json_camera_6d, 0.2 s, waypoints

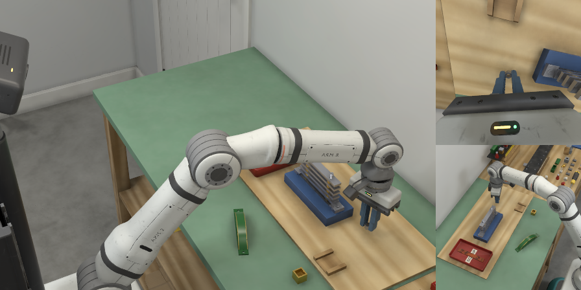R 352 182 1554, 1 79 62, -70 -44 57, 13. Base. Camera 1154, -1 -79 -62
{"arm": {"position": [0.352, 0.182, 1.554], "rotation": [-0.716, 0.434, -0.546, -0.698, -0.436, 0.568], "gripper": 0.013}, "base": [0.000, 0.000, 0.000]}

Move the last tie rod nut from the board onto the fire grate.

{"arm": {"position": [0.326, 0.120, 1.543], "rotation": [0.056, 0.614, -0.788, -0.998, 0.041, -0.039], "gripper": 0.000}, "base": [0.000, 0.000, 0.000]}
